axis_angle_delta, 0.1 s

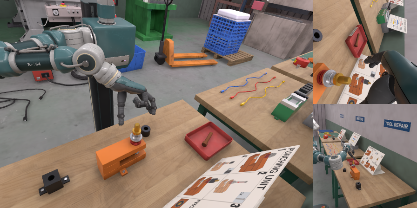R 496 -89 223, 57 0 -82, -2 100 -1, 96, tips 15 -12 123, 23 105 124, 6 103 125, -10 40 66, -22 39 59. Base. Camera 832 -311 593, -60 52 -61, 57 81 14

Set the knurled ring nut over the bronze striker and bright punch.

position: 0.0 0.0 0.0; thumb: 0.0 0.0 0.0; index: 0.0 0.0 0.0; middle: 0.0 0.3 0.0; ring: 0.0 0.0 0.0; little: 0.0 0.0 0.0
base: 0.0 0.0 0.0
